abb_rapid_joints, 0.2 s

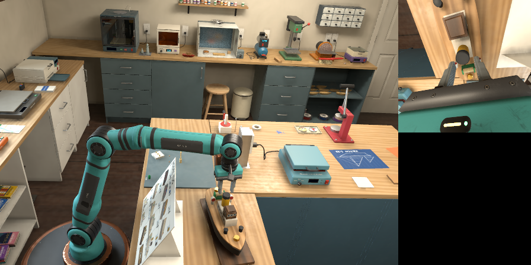R joints 13 11 76 0 93 -114, 749 -156 206, 0 0 -100, -98 -19 0, 43. Base. Camera 537 -1240 1127, 6 86 -51, 100 -4 6
MoveAbsJ [12.8,10.9,75.7,0.0,93.2,-113.5], vmax, fine, tool0;
g_MoveTo 43.2;
Set_base [0.0,0.0,0.0];

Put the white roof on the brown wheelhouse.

MoveAbsJ [9.7,7.3,79.2,0.0,93.2,-108.4], vmax, fine, tool0;
g_MoveTo 46.1;
Set_base [0.0,0.2,0.0];
